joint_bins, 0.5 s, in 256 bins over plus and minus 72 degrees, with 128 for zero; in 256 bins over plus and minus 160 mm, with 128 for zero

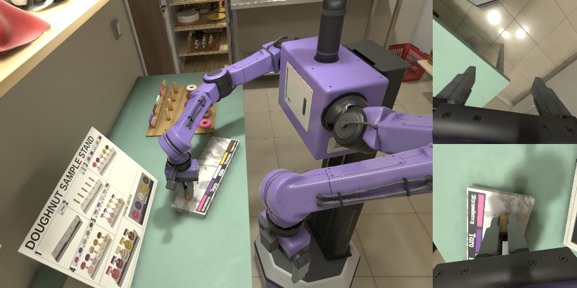R joints 81 -8 97 56 -66 -112 -159, 524 112 63, 0 0 -100, 98 -18 0, 15. L joints 31 125 146 127 89 90 -172, 334 440 171, 0 0 -100, -34 94 0, 94. Torso joints 773. Base. Camera 472 741 780, -7 -76 -65, -98 18 -10

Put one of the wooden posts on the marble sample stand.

131 128 123 127 132 132 167 24 128 128 128 128 128 128 128 255 128 128 128 128
